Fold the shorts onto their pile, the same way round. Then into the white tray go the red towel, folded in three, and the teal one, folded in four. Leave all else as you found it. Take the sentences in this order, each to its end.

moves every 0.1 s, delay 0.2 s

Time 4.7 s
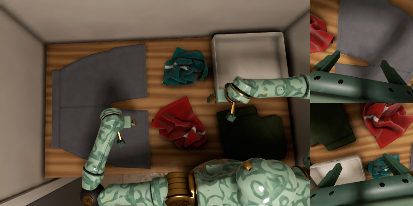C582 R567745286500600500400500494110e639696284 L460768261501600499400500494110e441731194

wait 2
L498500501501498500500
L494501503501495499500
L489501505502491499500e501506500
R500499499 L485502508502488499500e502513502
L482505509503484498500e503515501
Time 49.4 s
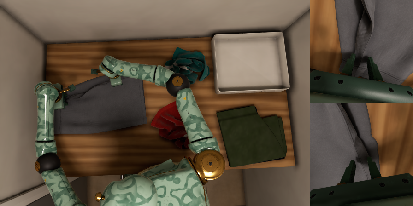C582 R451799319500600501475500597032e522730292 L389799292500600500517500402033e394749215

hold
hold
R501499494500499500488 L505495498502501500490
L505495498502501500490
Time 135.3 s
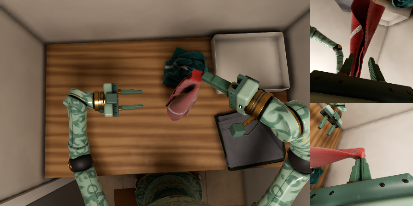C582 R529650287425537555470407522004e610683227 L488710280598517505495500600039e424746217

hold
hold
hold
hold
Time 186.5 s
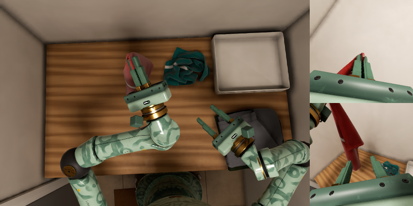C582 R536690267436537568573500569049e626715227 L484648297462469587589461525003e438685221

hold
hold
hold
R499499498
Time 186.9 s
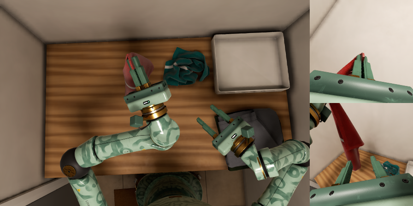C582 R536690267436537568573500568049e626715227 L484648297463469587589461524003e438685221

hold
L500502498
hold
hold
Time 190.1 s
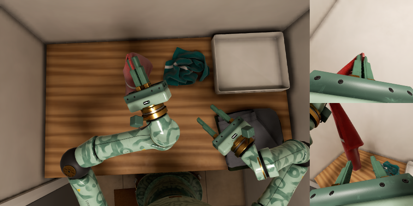C582 R536690267436537568573500569049e626715227 L484648297463469587589461525003e438685221

hold
hold
hold
hold
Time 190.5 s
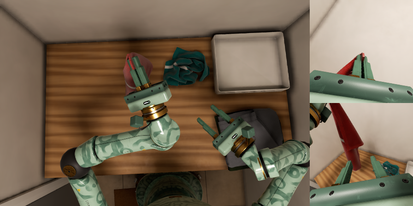C582 R536690267436537568573500569049e626715227 L484648297462469587589461525003e438685221

hold
hold
hold
hold
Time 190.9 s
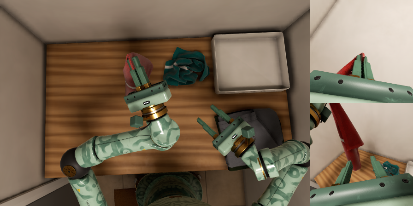C582 R537689267436537568573500568049e626715227 L484648297463469587589461524003e438685221

hold
hold
hold
hold
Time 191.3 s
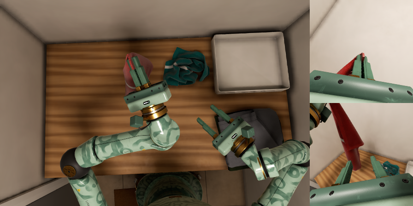C582 R537690267436537568573500568049e626715227 L484648297463469587589461524003e438685221

hold
hold
hold
hold
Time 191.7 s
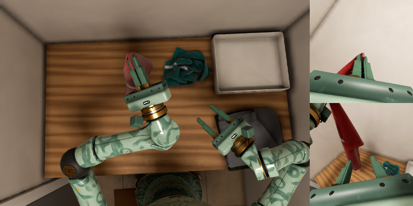C582 R536690267436537568573500568049e626715227 L484648297463469587589461524003e438685221

hold
hold
hold
hold
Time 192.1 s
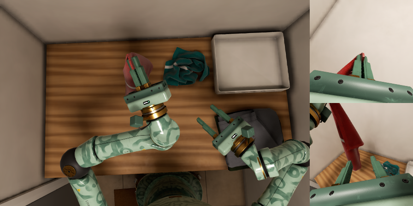C582 R537690267436537568573500568049e626715227 L484648297463469587589461524003e438685221

hold
hold
hold
hold
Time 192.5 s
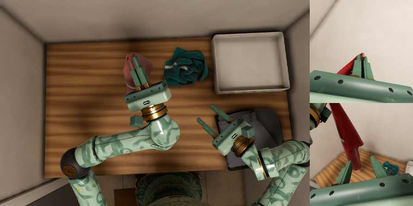C582 R536690267436537568573500569049e626715227 L484648297462469587589461525003e438685221

hold
hold
hold
hold
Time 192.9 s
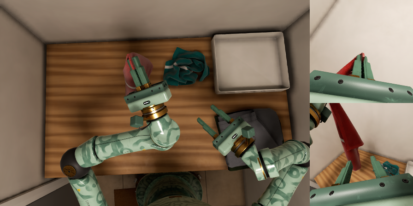C582 R536690267436537568573500569049e626715227 L484648297462469587589461525003e438685221

hold
hold
hold
hold
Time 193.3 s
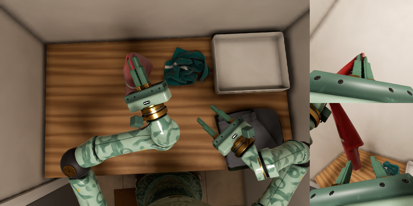C582 R537689267436537568573500568049e626715227 L484648297463469587589461524003e438685221

hold
hold
hold
hold
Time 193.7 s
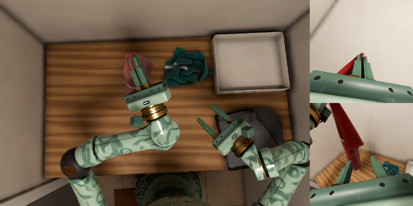C582 R537689267436537568573500568049e626715227 L484648297463469587589461524003e438685221

hold
hold
hold
hold
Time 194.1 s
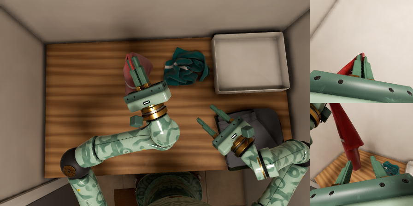C582 R536690267436537568573500568049e626715227 L484648297463469587589461524003e438685221

hold
hold
hold
hold
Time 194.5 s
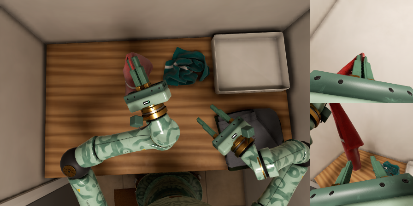C582 R537690267436537568573500568049e626715227 L484648297463469587589461524003e438685221

hold
hold
hold
hold
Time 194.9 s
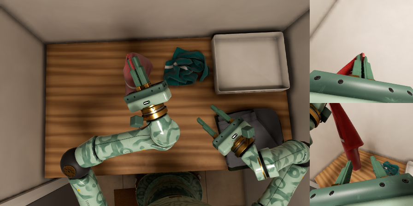C582 R536690267436537568573500569049e626715227 L484648297462469587589461525003e438685221

hold
hold
hold
hold
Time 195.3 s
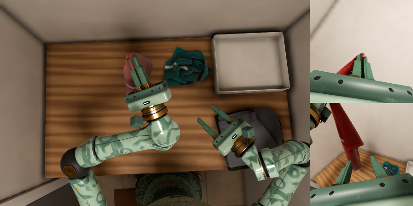C582 R537690267436537568573500568049e626715227 L484648297463469587589461525003e438685221

hold
hold
hold
hold
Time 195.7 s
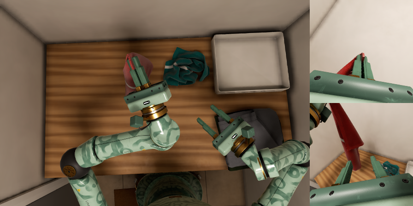C582 R537689267436537568573500568049e626715227 L484648297463469587589461524003e438685221

hold
hold
hold
hold
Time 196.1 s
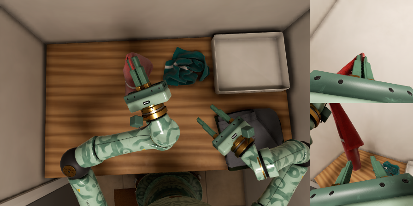C582 R537689267436537568573500568049e626715227 L484648297463469587589461524003e438685221

hold
hold
hold
hold
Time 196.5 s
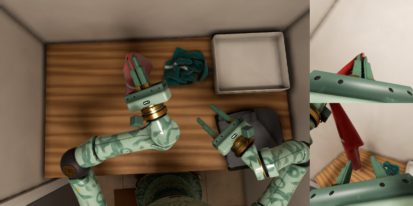C582 R537689267436537568573500568049e626715227 L484647297463469587589461524003e438685221

hold
hold
R498500496499499500500
R496501496499498501500
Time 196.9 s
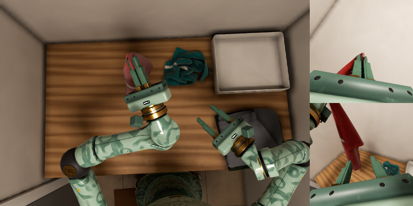C582 R536690267436537568573500569049e626715227 L484648297462469587589461525003e438685221

R494502493498497501500e497510502
R491504490497495502500e498510501
R489506487495492503500e498511501
R486507484493490505500e499513501
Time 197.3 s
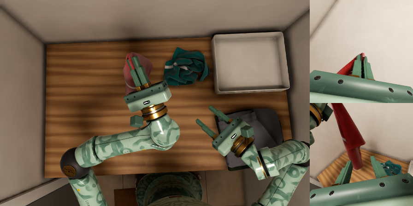C582 R535690266434538565571502571049e626716227 L484648297462469587589461525003e438685221

R485507482491488506500e500513500
R483505477490487508500e501513499
R483504474488486510500e501514499
R482502470485485512500e502515499
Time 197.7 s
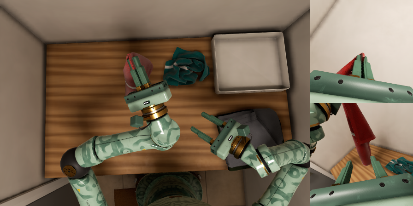C582 R530693260422538550559515580049e627717227 L484648297462469587589461525003e438685221

R484499470483484515500e502515498
R486492468481485517500e503515497
R490487469478486519500e503514496
R492481471475487521500e502515497
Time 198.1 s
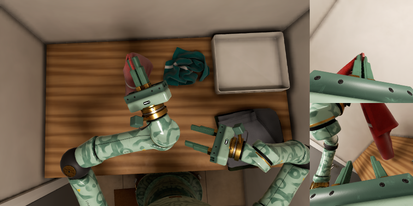C582 R523693247406528520532547582049e631721224 L484648297462469587589461525003e438685221

R497477478473488522500e502516497
R501472485470490524500e501516497
R506469495468493524500e501516497
R511469506465496525500e500517498
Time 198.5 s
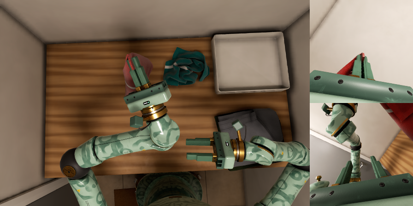C582 R522684238400500498499581559049e635724220 L484647297463469588589461524003e438685221

R514471515463499525500e499518498
R519477528461501524500e499519498
R521483536461503522500e497518499
R523493545460505521500e497518500
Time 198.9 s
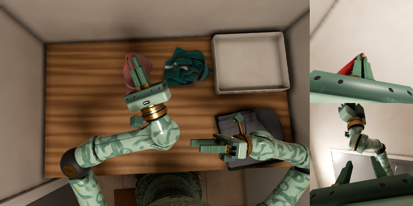C582 R527674243405468503469594518049e638726217 L484648297463469587589461525003e438685221

R523504548459507519500
R524517551459508516500
R525527550460509514500
R523535545462510512500e498512499
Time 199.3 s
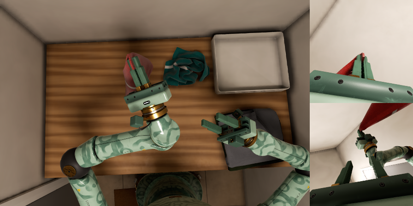C582 R537673263419453534443577470049e641730214 L484648297462469587589461525003e438686221

R522542540463510510500e496512501
R519547533465509507500e497509501
R519551527467509505500e498506500
R516549518471508504500e497505501
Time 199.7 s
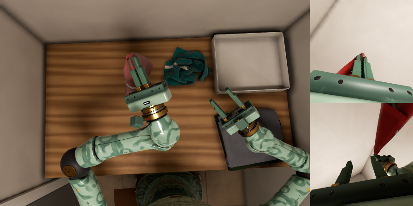C582 R548688283432469567427542446049e643733210 L484648297463469587589461524003e438685221

R513547512474507503500e497504503
R511543507476506501500e497504504
R509538503479505500500e496504505
R507531500484504500500e495504506
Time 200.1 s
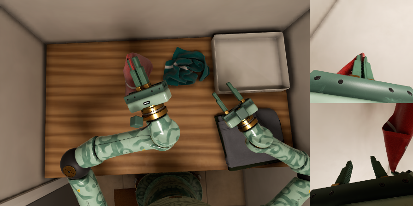C582 R555711291442500582419512443049e645734206 L484648297463469587589461525003e438686221

R505523498488503500500e494504507
R504516498492502500500e493504508
R501509498495501500500e493504508
Re493504509
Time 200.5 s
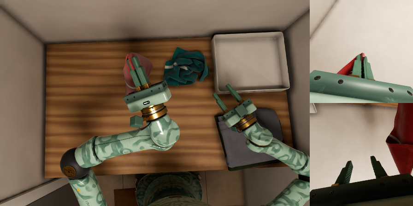C582 R558721292446515583416501446049e646734205 L484647297463469587589461524003e438685221

hold
hold
R499499497
hold
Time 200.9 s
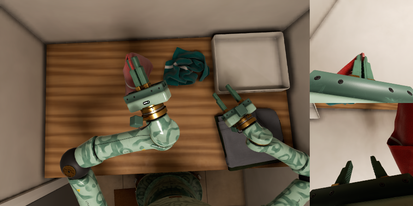C582 R558722292446517583416500446049e646734205 L484647297463469587589461524003e438685221

hold
R498500497
R498501498
hold
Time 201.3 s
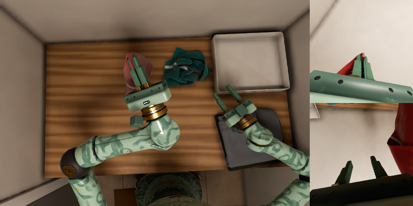C582 R558723292446517583416500446049e646734205 L484648297462469587589461525003e438685221

hold
hold
hold
hold
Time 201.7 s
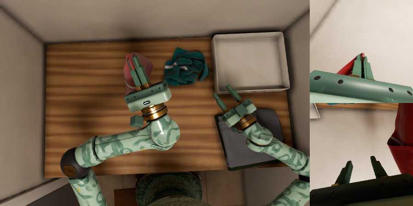C582 R558723292446517582416500445049e646734205 L484648297462469587589461525003e438685221

hold
R495499496501501500500 L501501497
R490498495501503500500 L503501498
R484498494502506500500 L505501499
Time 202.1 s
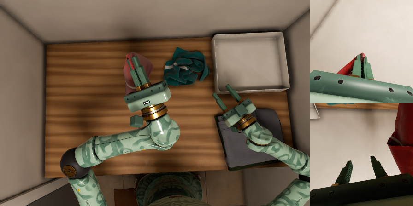C582 R558723292447517583416500446049e646734205 L484648297463469587589461524003e438685221

R478496493503508500496 L506500499
R474495493504510501500 L509501501500499500500
R471493491505511501500 L509499499
R471494491505511501500 L510501500
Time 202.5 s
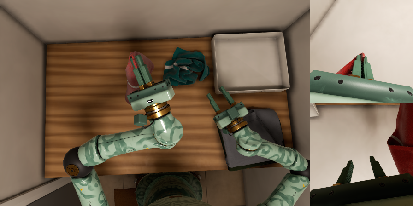C582 R551721290454514588412501453045e640739211 L487647298462469587589461525003e440685222

R471493490504511500495 L510500499
R471493491504511500500 L510500500
R470492490505511501500 L510500500500499500500
R470493490505511501500 L510500500
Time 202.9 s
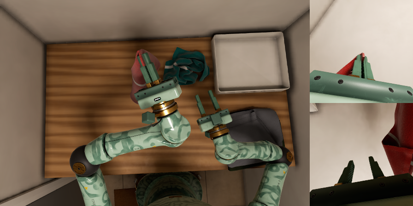C582 R538718287470506595405503470040e617749225 L492647299461469587589461525003e447685223

R471494490504511501495 L510501500
R470494489504511501500 L509500499
R471494490505511501500e455500507 L509501501
R470493489505511500500e459496505 L510500499500500500500
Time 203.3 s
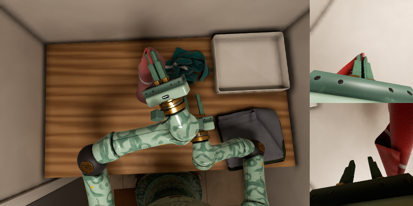C582 R527715284486500599401502486035e592756230 L496646301460469587588461527003e452684224

R471494490505511500496e460495503 L511501501500499500500
R470493488505511501500e462494500 L510500499
R472494490505510501500 L510501501
R473493489504510500500 L508500499
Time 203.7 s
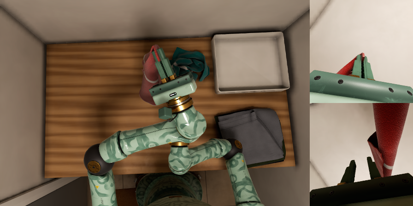C582 R515712281503493600400501503031e572756230 L501646302460469586588461527003e457683224

R476495491504509500497 L508502500
R480496491503506500500 L505501498
R487498495502503500500 L503502499499499500500
R493499495501502500500
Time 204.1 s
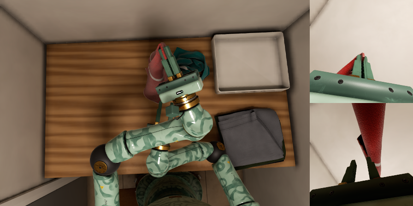C582 R506710277515487598401500516028e557754227 L504645303460469586588461527003e461683224

L501502497
R498500497
hold
hold
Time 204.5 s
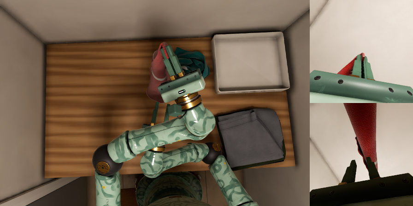C582 R505709277518487597402500518028e555754226 L505645303459469586588461528003e463683224

hold
R498501497 L498502497
L497503498
R497501497
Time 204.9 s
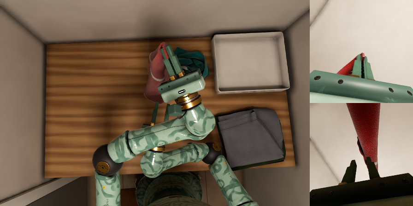C582 R505709277517487598402500517028e555754226 L505645304459469586588461528003e463683224

hold
hold
hold
hold
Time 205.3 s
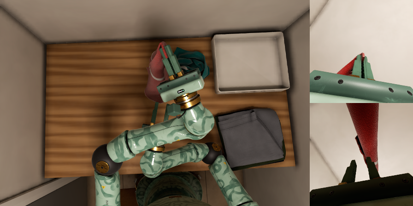C582 R504709277518487598402500518028e555754226 L505645304459469586588461528003e462683224

hold
L499502497
hold
hold
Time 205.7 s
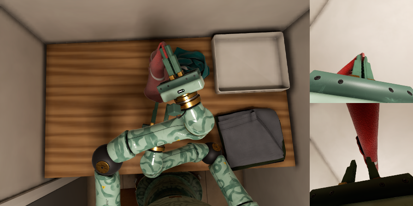C582 R505709277518487598402500518028e555754226 L505645304459469586588461528003e462683224

hold
hold
hold
hold
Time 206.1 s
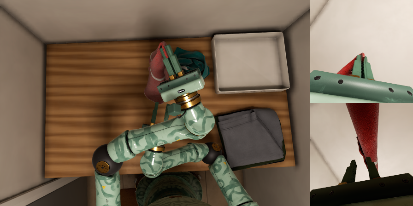C582 R505709277518487598402500518028e555754226 L505645304459469586588461528003e463683224

hold
hold
hold
hold
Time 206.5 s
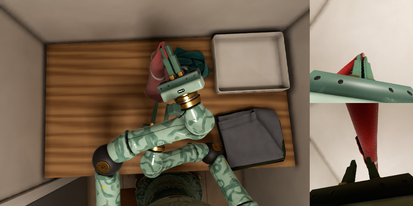C582 R504709277518487598402500518028e555754226 L505645304459469586588461528003e462683224

hold
hold
hold
hold
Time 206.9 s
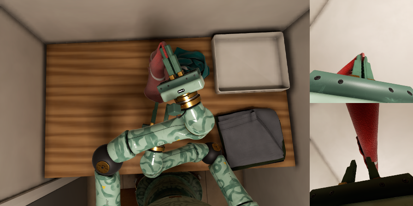C582 R504709277517487598402500518028e555754226 L505645304459469586588461528003e462683224

hold
hold
hold
hold
